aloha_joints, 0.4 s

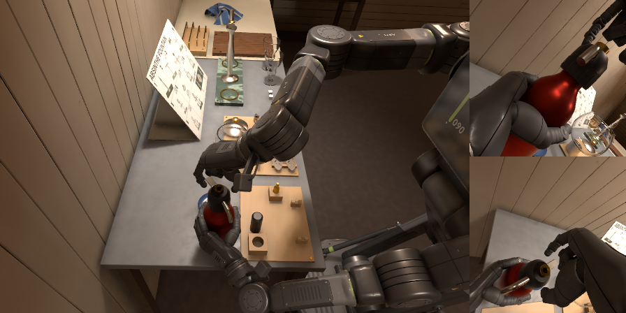R joints 89 1 -89 66 52 -92 92, 585 21 246, 1 -1 -100, 88 -47 1, 34, tips 1 13 122, 19 79 125, 7 45 63, -10 42 56, -22 42 51. L joints 37 -2 1 34 106 -63 -36, 580 -2 114, -11 -99 -1, -97 11 -22, 54, tips 31 -11 122, 22 -85 124, 4 -75 128, -12 -78 122, -27 -89 109. Torso joints 371. Base. Camera 590 401 762, -7 -67 -74, -100 5 4
[0.650, -0.041, 0.023, 0.595, 1.844, -1.108, -0.629, 0.56, 0.031, -0.011, 0.122, 0.022, -0.085, 0.124, 0.004, -0.075, 0.128, -0.012, -0.078, 0.122, -0.027, -0.089, 0.109, 1.559, 0.012, -1.561, 1.145, 0.900, -1.610, 1.613, 0.35, 0.001, 0.013, 0.122, 0.019, 0.079, 0.125, 0.007, 0.045, 0.063, -0.010, 0.042, 0.056, -0.022, 0.042, 0.051, 0.371, 0.000, 0.000, 0.000]

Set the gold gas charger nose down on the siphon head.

[0.637, -0.044, 0.035, 0.577, 1.847, -1.096, -0.644, 0.41, 0.021, -0.058, 0.109, 0.021, -0.060, 0.122, 0.005, -0.050, 0.120, -0.012, -0.073, 0.121, -0.027, -0.088, 0.110, 1.527, 0.243, -1.518, 1.539, 0.808, -1.659, 1.894, 0.31, 0.014, 0.016, 0.124, 0.015, 0.077, 0.125, 0.007, 0.043, 0.073, -0.010, 0.040, 0.062, -0.021, 0.040, 0.057, 0.370, 0.000, 0.000, 0.000]
